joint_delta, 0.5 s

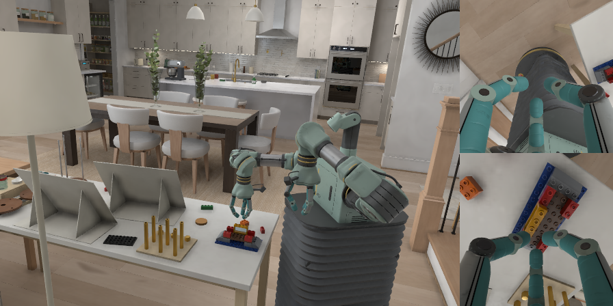R joints 84 32 -73 118 -137 131 158, 419 -118 128, 1 0 -100, 51 86 1, 18, tips 0 -17 146, 14 9 147, -15 8 147. L joints 130 56 -88 118 -105 140 -13, 330 270 342, 0 0 -100, 87 -48 0, 24, tips 0 19 147, 18 -10 147, -18 -10 147. Torso joints 207. Base. Camera 799 1227 833, -22 -93 -29, -98 21 5

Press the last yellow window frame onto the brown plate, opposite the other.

R528496506491519519490501t500500499i500500500m501500500 L500500500500500500500501t500500500i500500500m500500500 B500500500
